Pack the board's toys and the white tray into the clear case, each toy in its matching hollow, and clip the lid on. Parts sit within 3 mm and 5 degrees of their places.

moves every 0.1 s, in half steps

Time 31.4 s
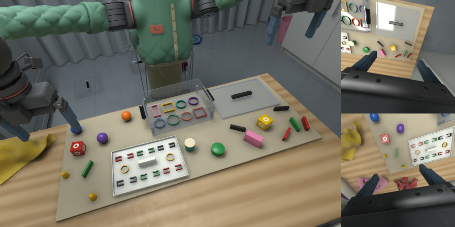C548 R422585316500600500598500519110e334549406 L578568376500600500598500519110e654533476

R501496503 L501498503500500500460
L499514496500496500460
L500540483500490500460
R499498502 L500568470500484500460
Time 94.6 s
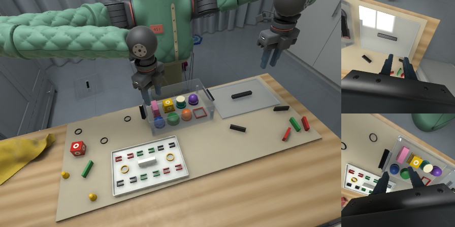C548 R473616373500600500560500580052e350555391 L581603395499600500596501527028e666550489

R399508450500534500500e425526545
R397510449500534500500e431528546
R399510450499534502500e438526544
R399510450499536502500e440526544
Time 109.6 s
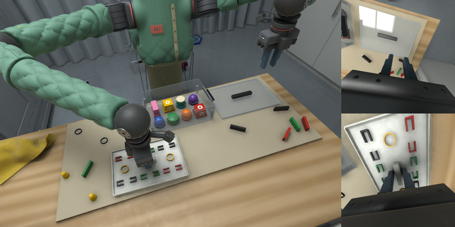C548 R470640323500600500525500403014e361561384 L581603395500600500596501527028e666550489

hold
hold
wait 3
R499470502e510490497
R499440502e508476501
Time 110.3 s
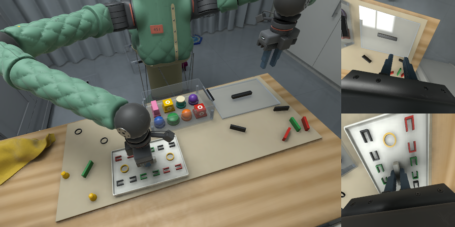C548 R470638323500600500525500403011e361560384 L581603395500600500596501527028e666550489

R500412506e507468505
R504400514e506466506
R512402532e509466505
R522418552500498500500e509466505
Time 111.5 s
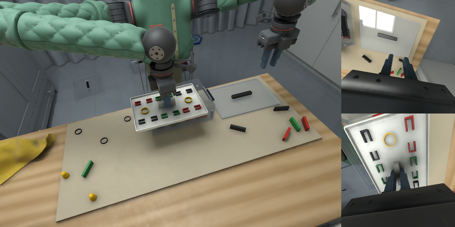C548 R490612365500600500527500404011e366542387 L581602395500600500596501527028e666550489

R531504575e530496487
R524504557e527498488
R514504539
R508506526
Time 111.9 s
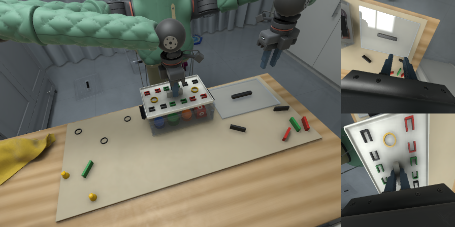C548 R495614377500600500527500404011e371540386 L581603395500600500596501527028e666550489

R504504512
R501506504
R497506501
R497504501
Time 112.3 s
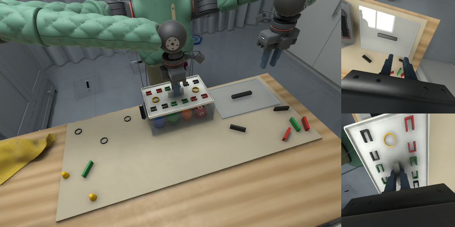C548 R496616379500600500527500404011e372541385 L581603395500600500596501527028e666550489

R497500501
R497498501
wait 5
R499498502
R499502502
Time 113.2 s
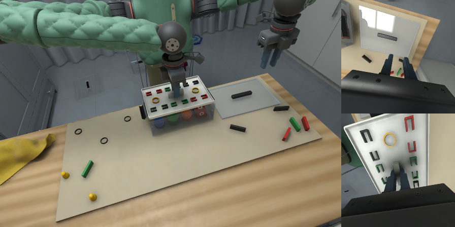C548 R496616379500600500527500404011e372541385 L581603395500600500596501527028e666550489

R499506502499498497500
R497508501
R497508501500500500500
R497508501
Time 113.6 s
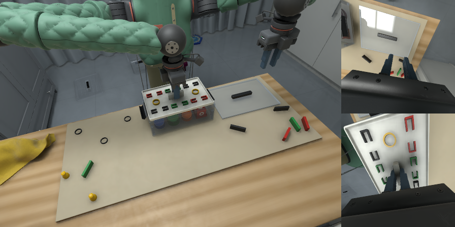C548 R496618379501600500528499404011e372543384 L581603395500600500596501527028e666550489

R499508502
R499508502
R497508501
R497508501
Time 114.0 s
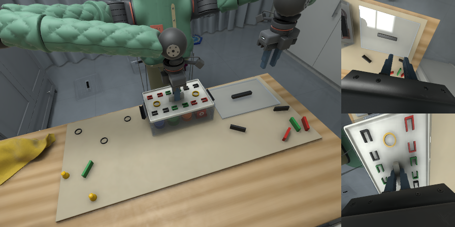C548 R496621379500600500528500404011e372544384 L581603395500600500596501527028e666550489

R497508501
R497508501
R497506501
R499506502
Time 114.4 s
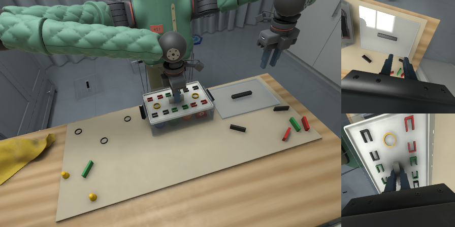C548 R496624379500600500528500404011e372545383 L581603395500600500596501527028e666550489

R499508502
R497508501e504506495
R497508501e506504496
R497506501
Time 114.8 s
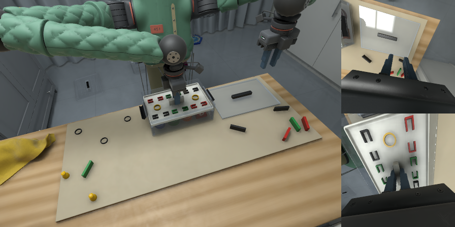C548 R496626379500600500528500404011e372546383 L581603395500600500596501527028e666550489

hold
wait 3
R499498502501500498511
hold
hold
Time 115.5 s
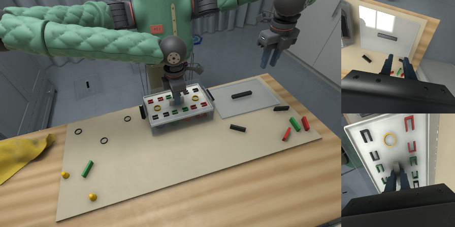C548 R496627379500600500528500404019e373546383 L581603395500600500596501527028e666550489

hold
R492484499500500500508
R483458494
R465448479
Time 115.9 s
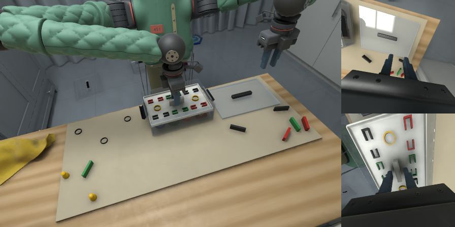C548 R495623378500600500528500404030e371545384 L581603395499600500596501527028e666550489

R439454462
R419472448e434510530
R412492443e434516530
R411502441e435526528
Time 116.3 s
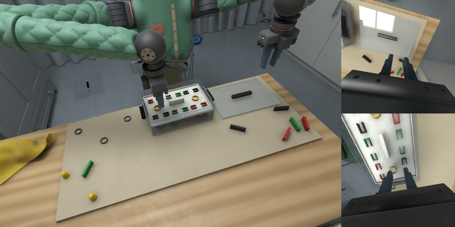C548 R482617369500600500528500404030e356546391 L581603395500600500596501527028e666550489

R412508442e442530526
R411510441e444530527
R412508442e448528526
R411508441e453528526
